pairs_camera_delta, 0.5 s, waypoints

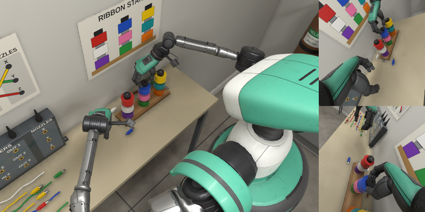R -64 -102 1226, -6 59 80, -91 30 -28, 25, tips 15 27 124, 24 67 125, 7 68 125, -10 40 59, -21 39 54. L -194 86 1040, -7 59 80, 9 80 -59, 47, tips 15 -16 124, 24 -77 125, 6 -78 126, -10 -41 66, -21 -39 59. Base. Camera 1081, 7 -60 -80

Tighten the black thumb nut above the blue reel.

R: rotation rx=-3.8 ry=+35.2 rz=+47.8 grip=-15 thumb thumb_x=+1 thumb_y=+9 thumb_z=-2 index index_x=-1 index_y=-6 index_z=-1 middle middle_x=-1 middle_y=-4 middle_z=-1 ring ring_x=-1 ring_y=+2 ring_z=-3 little little_x=+0 little_y=+2 little_z=-2 | L: position x=-1 y=+0 z=+1 rotation rx=-0.4 ry=+0.2 rz=+0.0 grip=+1 thumb thumb_x=+1 thumb_y=+0 thumb_z=+0 index index_x=+0 index_y=+0 index_z=+0 middle middle_x=+0 middle_y=+1 middle_z=+0 ring ring_x=+0 ring_y=+0 ring_z=+0 little little_x=+0 little_y=+0 little_z=+0 | base forward=+0 left=+0 turn_left=+0.0
